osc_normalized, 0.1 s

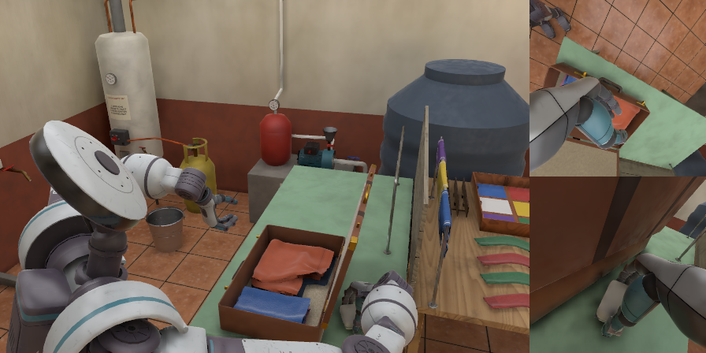R 823 5 28, -23 15 -96, 46 89 3, 91, tips 21 -2 155, 30 110 155, 5 109 154. L 598 409 323, 93 20 -30, 30 6 95, 36, tips 21 -30 153, 29 -86 154, 6 -86 155. Base. Camera -22 -799 1114, 48 76 -44, 84 -54 -2

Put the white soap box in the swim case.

[0.000, 0.000, 0.000, 0.000, 0.000, 0.000, -0.28, 0.000, 0.000, 0.000, 0.000, 0.000, 0.000, 0.000, 0.000, 0.000, 0.000, 0.000, 0.000, 0.000, 0.000, 0.000, 0.40, 0.000, 0.000, 0.000, 0.000, 0.000, 0.000, 0.000, 0.000, 0.000, 0.000, 0.000, 0.000]
